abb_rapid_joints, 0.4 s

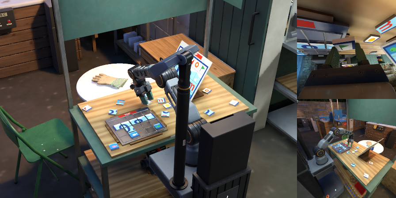R joints -4 49 69 -10 88 -19, 552 -1 95, -42 -21 -88, 44 -90 0, 45. Torso joints 493. Base. Camera -1122 898 1419, 72 -39 -57, -48 -88 -1
MoveAbsJ [-3.8,48.7,69.3,-10.4,88.4,-19.3], vmax, fine, tool0;
g_MoveTo 44.9;
Set_torso [492.7];
Set_base [0.0,0.0,0.0];

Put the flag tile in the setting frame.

MoveAbsJ [-3.0,44.8,80.1,1.4,83.3,2.7], vmax, fine, tool0;
g_MoveTo 35.9;
Set_base [0.1,0.0,0.0];
